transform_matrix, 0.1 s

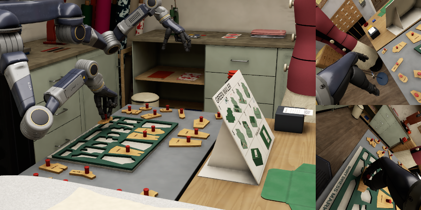R 303 75 75, 8 -5 -100, 6 100 -4, 8, tips 15 34 124, 24 55 126, 6 58 125, -10 41 63, -21 39 57. L 458 502 289, 0 0 -100, -100 0 0, 96, tips 15 12 123, 23 -106 124, 6 -106 125, -10 -40 66, -21 -39 60. Base. Camera 1099 -1389 612, -35 89 -29, 93 36 -1
right matrix: -0.995 0.060 0.085 0.303 0.056 0.997 -0.049 0.075 -0.088 -0.044 -0.995 0.075; gripper: 0.008; thumb: 0.015 0.034 0.124; index: 0.024 0.055 0.126; middle: 0.006 0.058 0.125; ring: -0.010 0.041 0.063; little: -0.021 0.039 0.057
left matrix: 0.001 -1.000 -0.002 0.458 -1.000 -0.001 -0.001 0.502 0.001 0.002 -1.000 0.289; gripper: 0.096; thumb: 0.015 0.012 0.123; index: 0.023 -0.106 0.124; middle: 0.006 -0.106 0.125; ring: -0.010 -0.040 0.066; little: -0.021 -0.039 0.060
base: 0.000 0.000 0.000

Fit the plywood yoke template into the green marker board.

right matrix: -0.990 0.071 0.122 0.284 0.063 0.996 -0.067 0.111 -0.127 -0.058 -0.990 0.061; gripper: 0.004; thumb: 0.015 0.036 0.124; index: 0.023 0.054 0.125; middle: 0.006 0.056 0.125
left matrix: 0.000 -1.000 -0.003 0.458 -1.000 0.000 -0.002 0.502 0.002 0.003 -1.000 0.288; little: -0.021 -0.040 0.061
